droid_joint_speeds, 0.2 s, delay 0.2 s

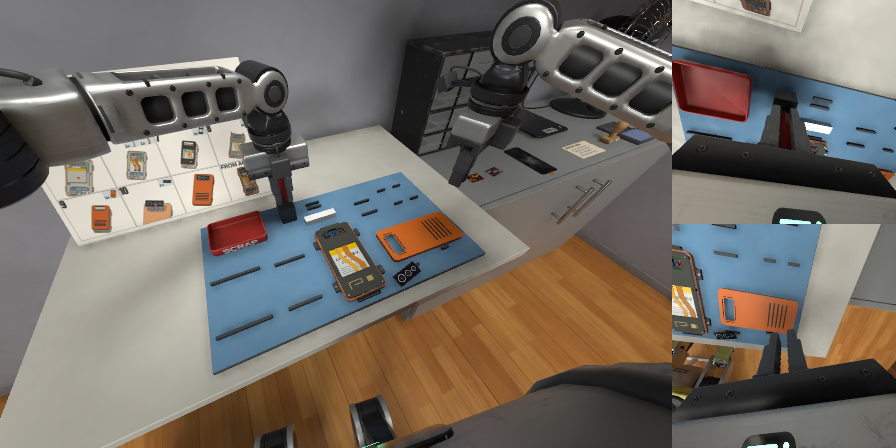R joints 81 67 -67 108 91 -105 9, 407 -328 140, 0 0 -100, 50 -86 0, 11. L joints 96 3 -102 62 101 -82 -113, 516 -14 71, 0 0 -100, 16 -99 0, 12. Torso joints 384. Base. Head -15 47. Camera 117 -20 406, 65 -17 -74, -26 -97 0

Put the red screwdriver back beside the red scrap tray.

[0.00, 0.00, 0.00, 0.00, 0.00, 0.00, 0.00, 0.90, 0.00, -0.01, 0.00, -0.01, 0.00, 0.00, -0.01, 0.78, 0.000, 0.000, 0.000, 0.00, 0.00, 0.00]
